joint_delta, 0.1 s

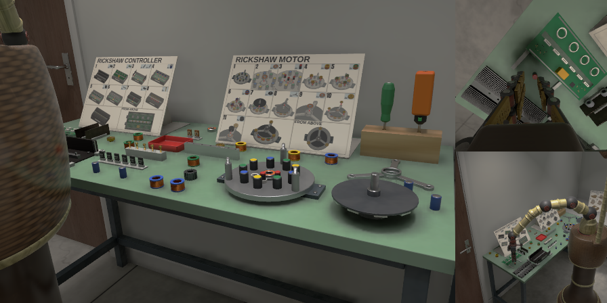R joints -11 57 26 55 -1 42 2, 745 134 85, -1 -1 -100, 16 -99 1, 24. Torso joints 408. Base. Camera -678 -414 361, 94 -11 -32, -13 -99 -5

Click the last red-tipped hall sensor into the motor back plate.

R501519505491502479497500 B500500500
